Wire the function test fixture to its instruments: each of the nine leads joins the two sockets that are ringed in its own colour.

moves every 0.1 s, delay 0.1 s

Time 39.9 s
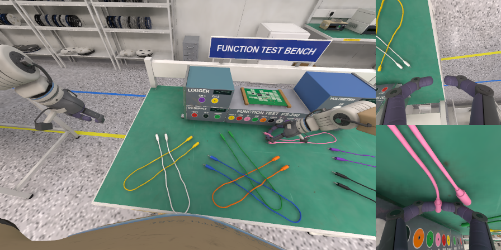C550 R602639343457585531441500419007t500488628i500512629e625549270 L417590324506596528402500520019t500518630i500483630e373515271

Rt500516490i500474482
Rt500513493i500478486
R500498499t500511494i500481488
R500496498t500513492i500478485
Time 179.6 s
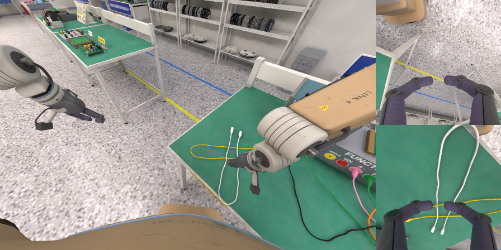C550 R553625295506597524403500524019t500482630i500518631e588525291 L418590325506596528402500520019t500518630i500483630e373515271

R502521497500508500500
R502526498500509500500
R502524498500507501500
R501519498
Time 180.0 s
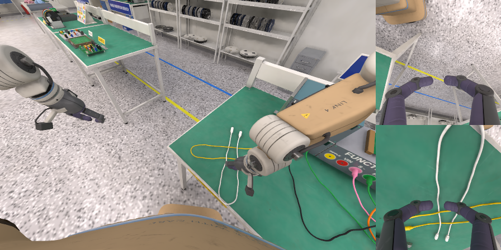C550 R553632295509597523405501533019t500482630i500518631e586532293 L418590325506596528402500520019t500518630i500483630e373515271

R502514498
R501507499501500500500
hold
Rt500499501
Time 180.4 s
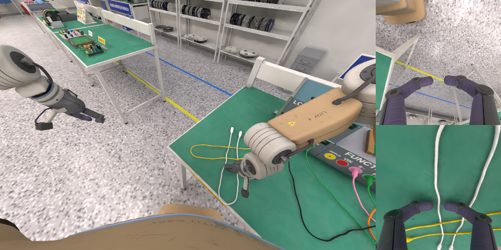C550 R553639294509597523406500535018t500483629i500517630e586538294 L418590325506596528402500520019t500518630i500483630e373515271

hold
Rt500504501i500496501
hold
Ri500496501
Rt500503501i500496501
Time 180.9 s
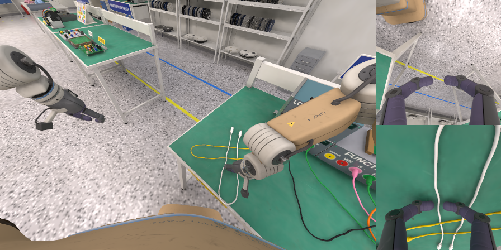C550 R553639295509597523406500535012t500486630i500515630e586538294 L418590325506596528402500520019t500518630i500483630e373515271

Ri500496501
Rt500503500i500495500
Rt500503500i500495500
Rt500503500i500495500
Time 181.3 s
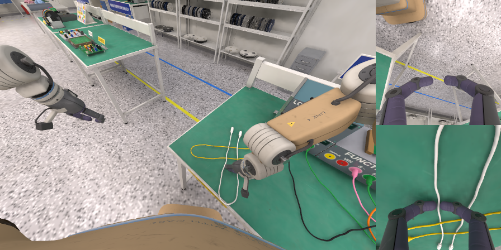C550 R553639295509597523406500535004t500489630i500510630e586538294 L418590325506596528402500520019t500518630i500483630e373515271

Rt500503501i500496501
Rt500503501i500496501
Rt500504501i500495501
Rt500499500i500499500
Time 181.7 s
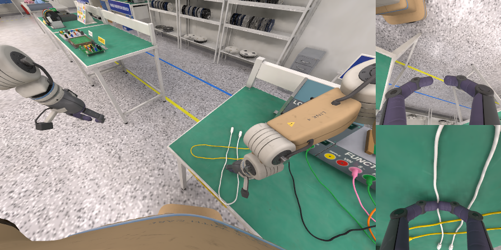C550 R553639295509597523406500535000t500492630i500506631e586538294 L418590325506596528402500520019t500518630i500483630e373515271

Rt500507495i500488492
Rt500515489i500478482
Rt500520485i500472475
hold
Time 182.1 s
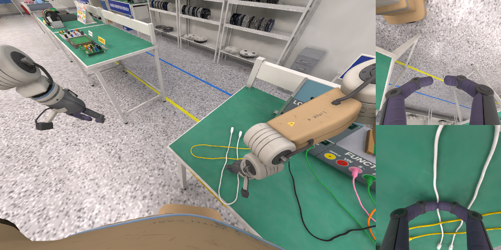C550 R553639295509597523406500535000t500492630i500506631e586538294 L418590325506596528402500520019t500518630i500483630e373515271

hold
hold
Ri500471475
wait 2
R501499498
R500496498
R500489494
R499479491t500518486i500472477
R498466490499500500500t500515489i500476482e497469496
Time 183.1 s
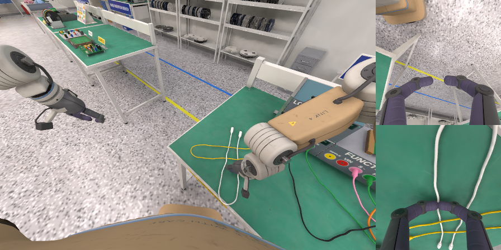C550 R553637294509597523406500535000t500493630i500506631e585536293 L418590325506596528402500520019t500518630i500483630e373515271

R498456491t500512492i500481487e500458492
R498448496498501499500t500511492i500482487e503450486
R499444501t500513490i500480484e507445479
R500441504499501499500t500515489i500477482e511443471
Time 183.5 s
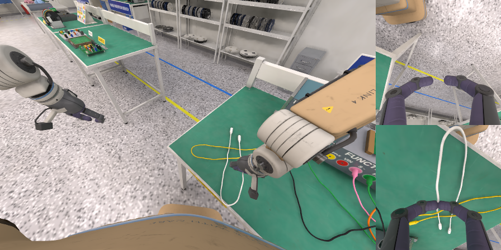C550 R552620291509597522407500536000t500492631i500506632e585520290 L418590325506596528402500520019t500518630i500483630e373515271

R501440505t500517487i500475479e515450467
R502441507502498499500t500518485i500473476e517459467
R503441508505495499500t500520483i500470473e516464466
R502440510508492499500e514468465
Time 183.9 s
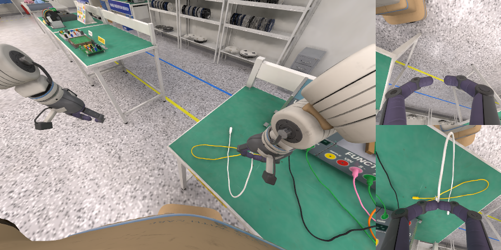C550 R552596293510597523407501535000t500492631i500506632e590499277 L418590325506596528402500520019t500518630i500483630e373515271

R501442511511490498500e512473465
R501443512513489497500e509476465
R500444512515489497500
R500444513517489497500
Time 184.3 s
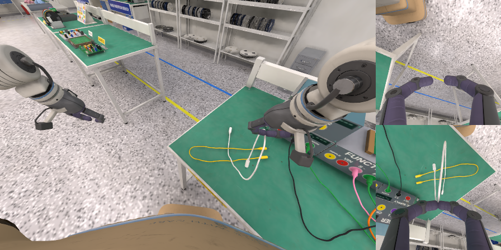C550 R553571299508592538403500522000t500492631i500506632e596487262 L417590325506596528402500520019t500518630i500483630e373515271

R499444513518489497500
R499444514519490498500
R498444513520491499500e508492473
R497443512520492499500e507494474
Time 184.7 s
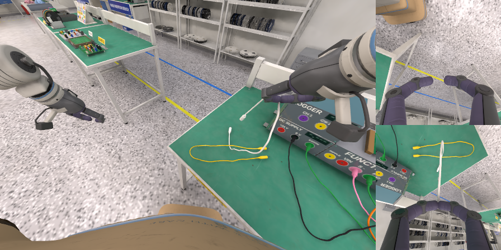C550 R552548306504579561400500507000t500492631i500506632e600481250 L417590325506596528402500520019t500518630i500483630e373515271

R496443510520493500500e507496478
R493444508519493501500e507498482
R489445505519492501500
R483447500518491502500
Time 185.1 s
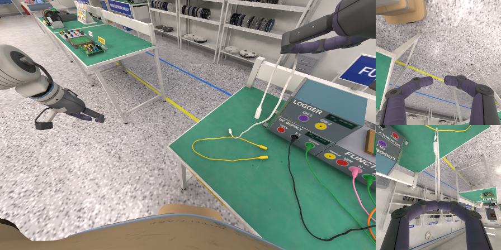C550 R549524311496560580400500495000t500492631i500506632e603479240 L417590325506596528402500520019t500518630i500483630e373515271

R476451495516489502500
R469458490514488502500
R463462487513486503500
R462469485510486503500
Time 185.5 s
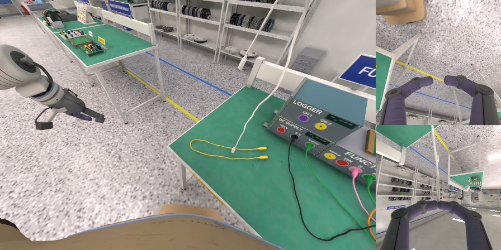C550 R539503310482540590402500480000t500492631i500506632e603478235 L417590325506596528402500520019t500518630i500483630e373515271

R464475484508487502500
R470481485506489502500e494498506
R477486488504492502500e495499507
R487492493502495502500
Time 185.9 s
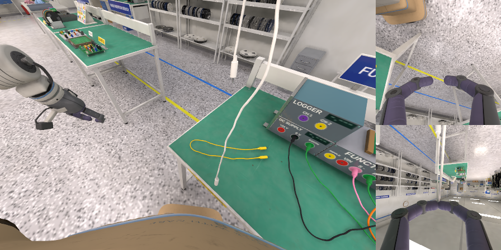C550 R523492304465529589407501463000t500492631i500506632e600477235 L417590325506596528402500520019t500518630i500483630e373515271

R496497497501498501500
Rt500517486i500474478
Rt500514489i500478483
R502499498t500511492i500483488
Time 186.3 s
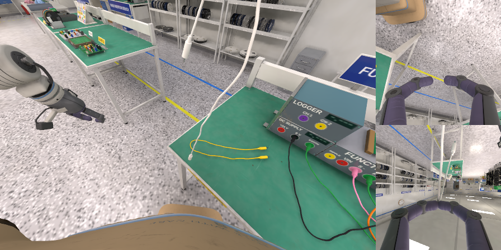C550 R519490303461526588409500459000t500492631i500506632e599477236 L418590325506596528402500520019t500518630i500483630e373515271

Rt500511493
hold
R502499497
hold
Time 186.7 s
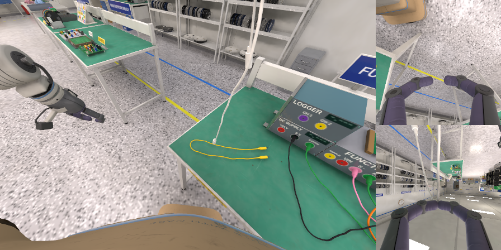C550 R519490303461526588409500459000t500492631i500505632e600477236 L417590325506596528402500520019t500518630i500483630e373515271

hold
hold
hold
hold
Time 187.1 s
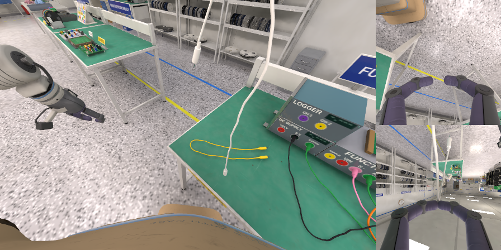C550 R520490303461526588409500459000t500492631i500506632e600477236 L417590325506596528402500520019t500518630i500483630e373515271

hold
hold
hold
hold
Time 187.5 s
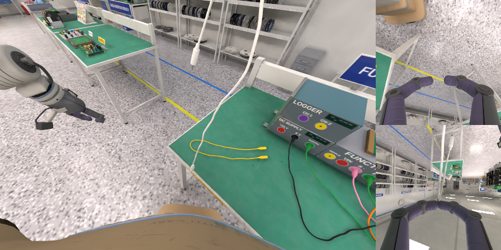C550 R520490303461526588409500459000t500492631i500506632e600477236 L417590325506596528402500520019t500518630i500483630e373515271

hold
hold
hold
hold
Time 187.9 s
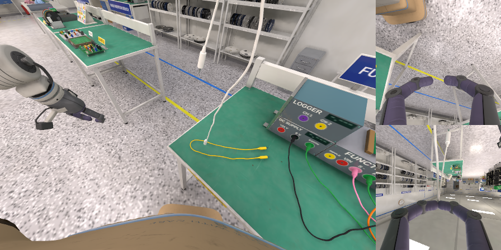C550 R520490303461526588409500459000t500492631i500506632e600477236 L417590325506596528402500520019t500518630i500483630e373515271

hold
hold
hold
hold
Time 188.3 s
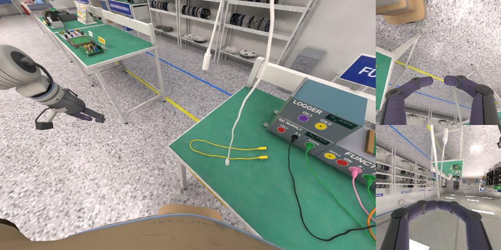C550 R520490303461526588409500459000t500492631i500506632e600477236 L417590325506596528402500520019t500518630i500483630e373515271

hold
hold
hold
hold
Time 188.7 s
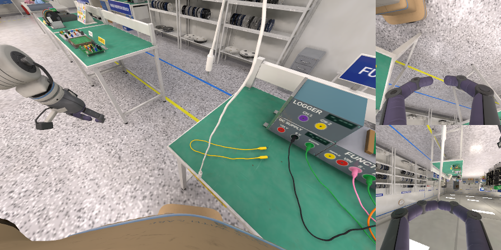C550 R520490303461526588409500459000t500492631i500506632e600477236 L417590325506596528402500520019t500518630i500483630e373515271

hold
hold
hold
hold
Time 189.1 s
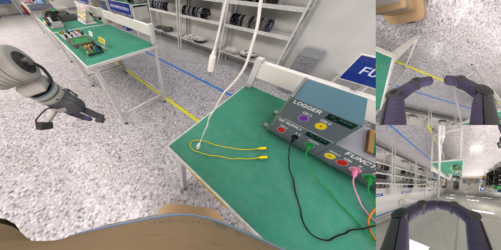C550 R520490303461526588409500459000t500492631i500506632e600477236 L417590325506596528402500520019t500518630i500483630e373515271

hold
hold
hold
hold
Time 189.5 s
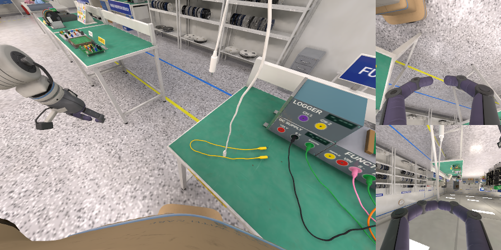C550 R520490303461526588409500459000t500492631i500506632e600477236 L417590325506596528402500520019t500518630i500483630e373515271

hold
hold
hold
hold
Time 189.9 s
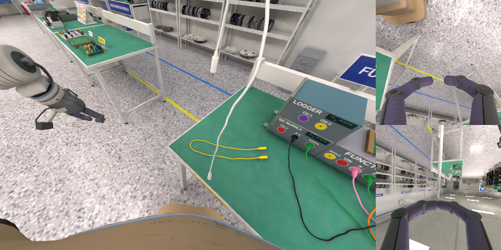C550 R520490303461526588409500459000t500492631i500506632e600477236 L417590325506596528402500520019t500518630i500483630e373515271

hold
hold
hold
hold
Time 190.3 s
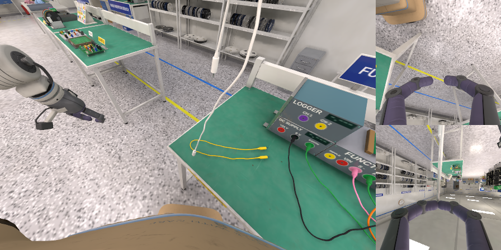C550 R520490303461526588409500459000t500492631i500506632e600477236 L417590325506596528402500520019t500518630i500483630e373515271

hold
hold
hold
hold
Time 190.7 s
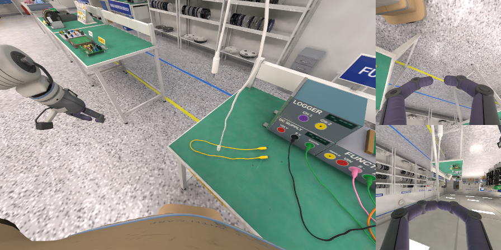C550 R520490303461526588409500459000t500492631i500506632e600477236 L417590325506596528402500520019t500518630i500483630e373515271

hold
hold
hold
hold
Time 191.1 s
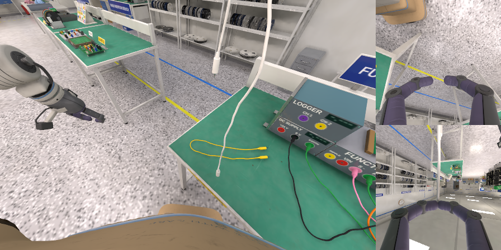C550 R520490303461526588409500459000t500492631i500506632e600477236 L417590325506596528402500520019t500518630i500483630e373515271

B498496495
B493487483
B487476467
B482466454
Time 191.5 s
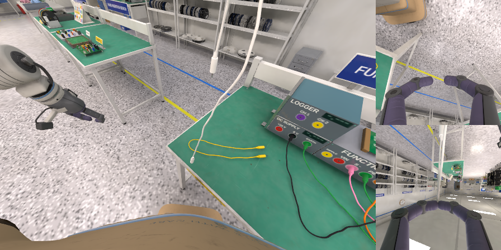C550 R520490303461527588409500459000t500492631i500506632e602477235 L418591325507596528402501520019t500518630i500483630e375515270

B478458444
B474453437
B473452436
B475455439
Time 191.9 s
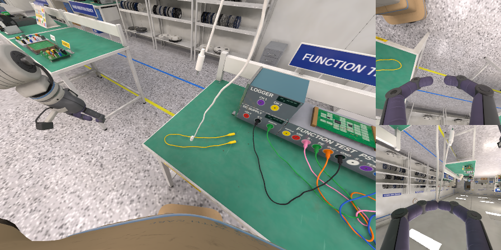C550 R520490302461526588409500459000t500492631i500506632e600477235 L418590324506596528402500520019t500518630i500483630e373514271

R498499499 B479461447
B483469458
B489479473
B496490488
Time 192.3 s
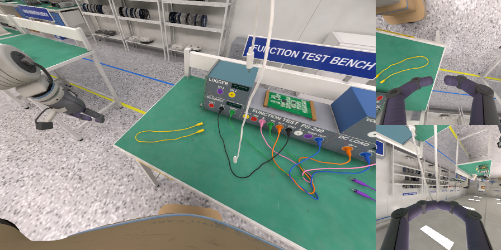C550 R520490303460526588409500459000t500492631i500506632e599477237 L417590325506596528402500520019t500518630i500483630e372515272

B498490488
B498480475
B496465458
B493454446
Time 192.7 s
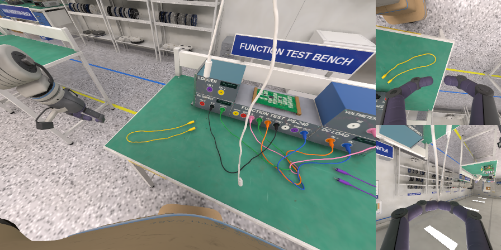C550 R520491303461527588409500459000t500492631i500506632e602477236 L418591325507596528402501520019t500518630i500483630e376515271

B491446436
B491444433
B492446435
B493454444
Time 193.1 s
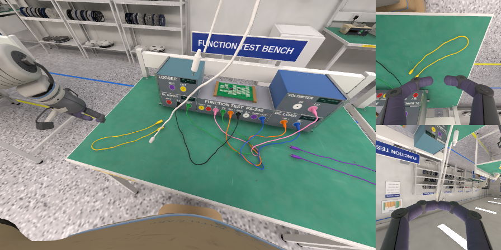C550 R521490302460526588409499459000t500492631i500506632e600477236 L418590325506596528402500520019t500518630i500483630e373514271

B495463456
B497477472
B499491489
hold
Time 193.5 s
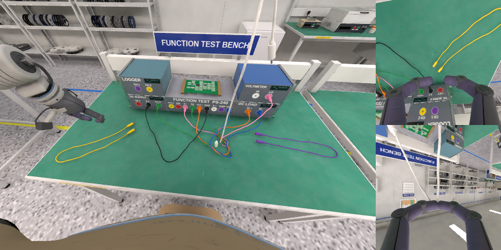C550 R520490303460526588409499459000t500492631i500506632e598477236 L417590325506596528402500520019t500518630i500483630e371515271

hold
hold
hold
hold
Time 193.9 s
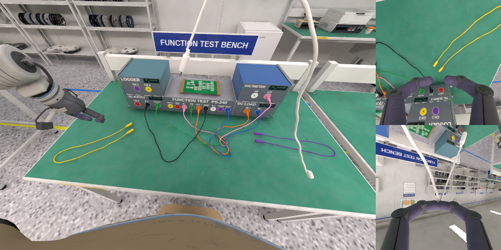C550 R520490303461526588409500459000t500492631i500506632e601477236 L418590325506596528402501520019t500518630i500483630e374515271

hold
hold
hold
hold
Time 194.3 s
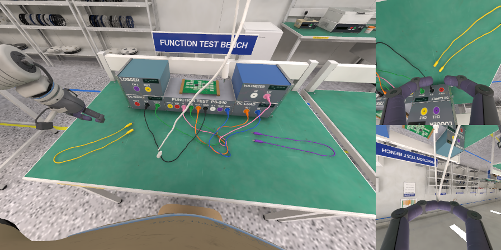C550 R520490303461526588409500459000t500492631i500506632e600477236 L417590325506596528402500520019t500518630i500483630e373515271

hold
hold
hold
hold
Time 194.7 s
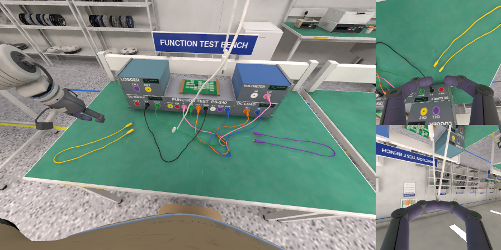C550 R520490303461526588409500459000t500492631i500506632e600477236 L418590325506596528402500520019t500518630i500483630e373515271

hold
hold
hold
hold
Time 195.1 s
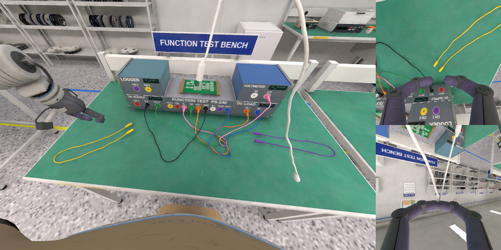C550 R520490303461526588409500459000t500492631i500506632e600477236 L417590325506596528402500520019t500518630i500483630e373515271

hold
hold
hold
hold
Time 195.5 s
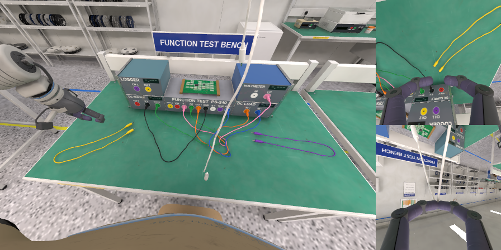C550 R520490303461526588409500459000t500492631i500506632e600477236 L417590325506596528402500520019t500518630i500483630e373515271

hold
hold
hold
hold
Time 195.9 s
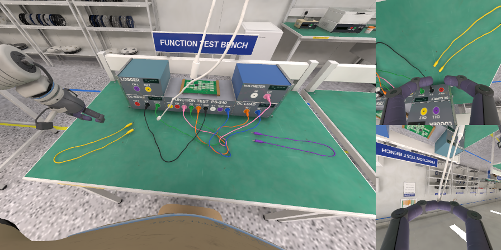C550 R520490303461526588409500459000t500492631i500506632e600477236 L417590325506596528402500520019t500518630i500483630e373515271

hold
hold
hold
hold
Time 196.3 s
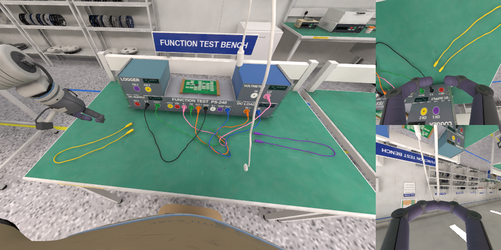C550 R520490303461526588409500459000t500492631i500506632e600477236 L417590325506596528402500520019t500518630i500483630e373515271

hold
hold
hold
hold
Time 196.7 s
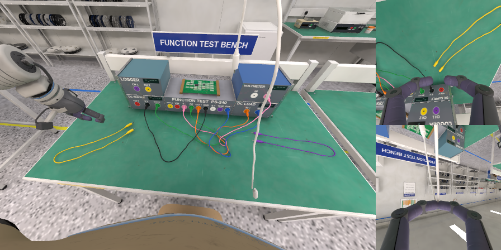C550 R520490303461526588409500459000t500492631i500506632e600477236 L417590325506596528402500520019t500518630i500483630e373515271

hold
hold
hold
hold
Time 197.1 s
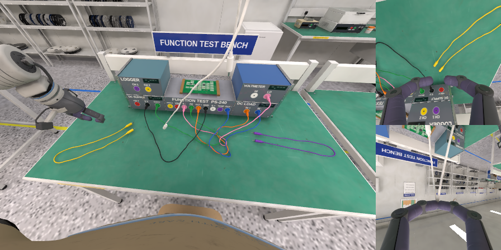C550 R520490303461526588409500459000t500492631i500506632e600477236 L417590325506596528402500520019t500518630i500483630e373515271

hold
hold
hold
hold
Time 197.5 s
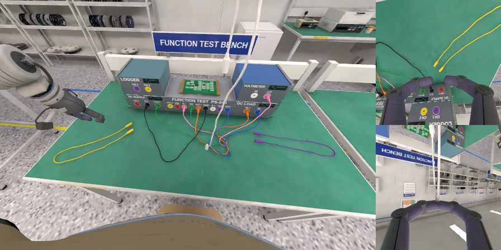C550 R520490303461526588409500459000t500492631i500506632e600477236 L417590325506596528402500520019t500518630i500483630e373515271

hold
hold
hold
hold
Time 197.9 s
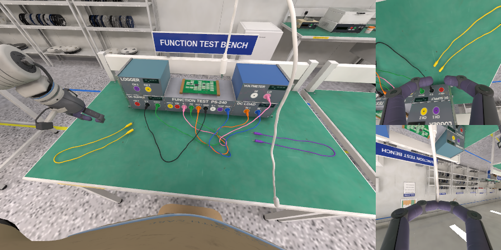C550 R520490303461526588409500459000t500492631i500506632e600477236 L417590325506596528402500520019t500518630i500483630e373515271

hold
hold
hold
hold
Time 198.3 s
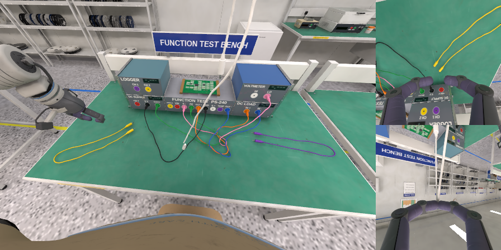C550 R520490303461526588409500459000t500492631i500506632e600477236 L417590325506596528402500520019t500518630i500483630e373515271

hold
hold
hold
hold
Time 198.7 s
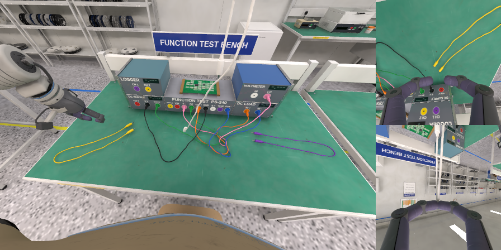C550 R520490303461526588409500459000t500492631i500506632e600477236 L417590325506596528402500520019t500518630i500483630e373515271

hold
hold
hold
hold
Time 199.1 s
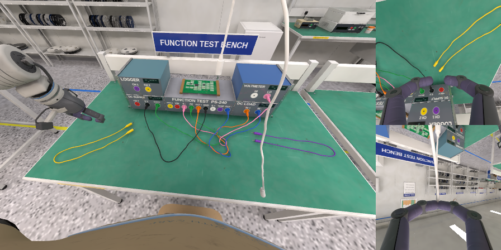C550 R520490303461526588409500459000t500492631i500506632e600477236 L417590325506596528402500520019t500518630i500483630e373515271

hold
hold
hold
hold
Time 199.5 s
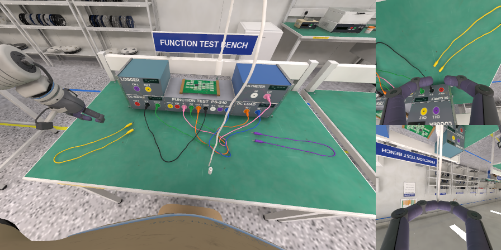C550 R520490303461526588409500459000t500492631i500506632e600477236 L417590325506596528402500520019t500518630i500483630e373515271

hold
hold
hold
R501504496498499499500
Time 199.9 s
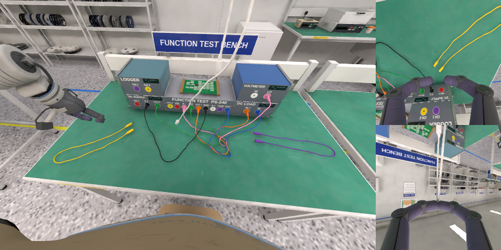C550 R520490303461526588409500459000t500492631i500506632e600477236 L417590325506596528402500520019t500518630i500483630e373515271

R501510495495498498500
R502515495494498497500
R502518495493497496500
R503518495493497496500
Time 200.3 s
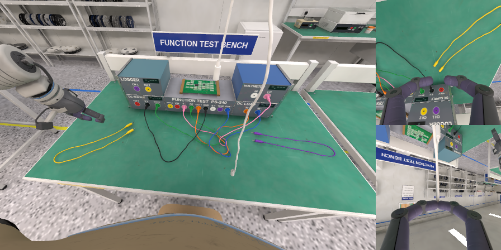C550 R520495302460532586410500457000t500492631i500506632e601478237 L418590325506596528402500520019t500518630i500483630e373515271

R503517495492496496500
R503514495493496497500e505507515
R504513495493496497500
R506513496493496496500
